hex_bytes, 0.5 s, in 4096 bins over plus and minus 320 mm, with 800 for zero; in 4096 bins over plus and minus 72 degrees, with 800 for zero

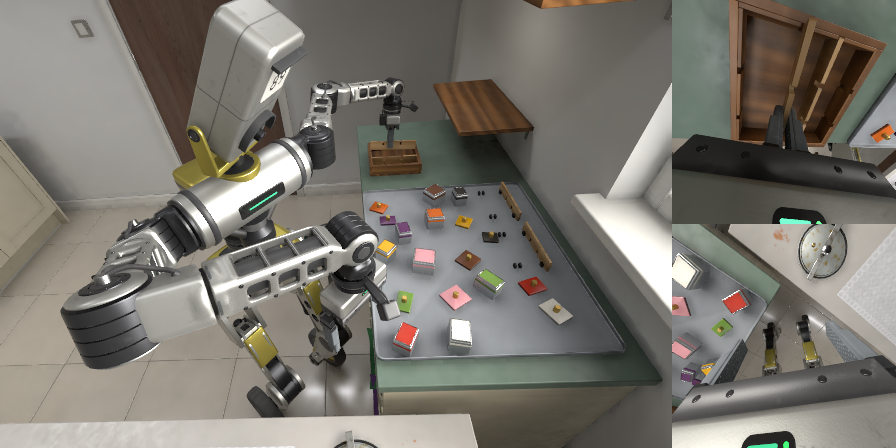R -8 546 337, 0 100 0, -68 0 -74, 110. L 154 684 1188, -5 98 -18, -2 -18 -98, 5. Base. Camera 753, -6 67 74, 100 8 0

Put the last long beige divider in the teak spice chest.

8008008008008008000008157F481880D8167ECFF6800800800
